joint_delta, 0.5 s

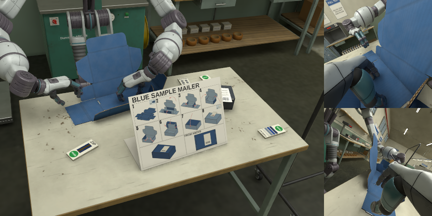R joints 55 42 -44 69 114 -88 -90, 647 -253 73, -15 35 -92, -17 91 38, 57, tips 21 20 153, 30 97 154, 6 98 155. L joints 54 26 -47 79 82 -79 -54, 643 43 25, -19 -4 -98, -1 100 -4, 64, tips 23 -15 154, 30 -99 154, 6 -99 154. Torso joints 533. Base. Camera 1907 -372 1019, -71 33 -62, 37 93 8

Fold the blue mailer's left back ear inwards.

R439510494534554454530487t500505500i500493500m500491500 L499492499473505502480485t490491499i500500500m498493503 T498 B500500500
